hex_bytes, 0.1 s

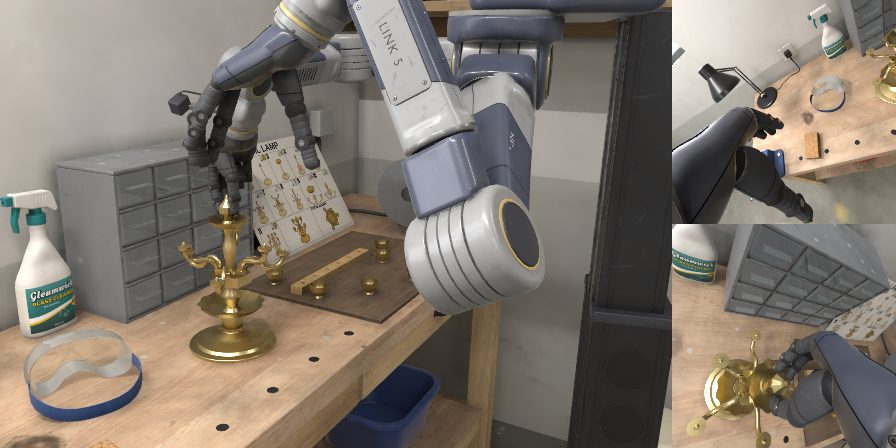R -183 279 1083, 8 98 -15, -45 17 88, 28, tips 12 24 124, 24 70 126, 6 65 124, -10 43 56, -22 42 51. L -82 123 693, 0 100 0, 96 0 -28, 96, tips 15 12 123, 21 -106 124, 4 -106 125, -13 -107 122, -28 -104 102. Base. Camera 536, 0 28 96, 100 0 0

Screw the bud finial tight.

80080080080080080099780E8158018008008008008008008008007EC7F37FE7F5800800800800800800000800800800800800800800800800800800800800800800800800800
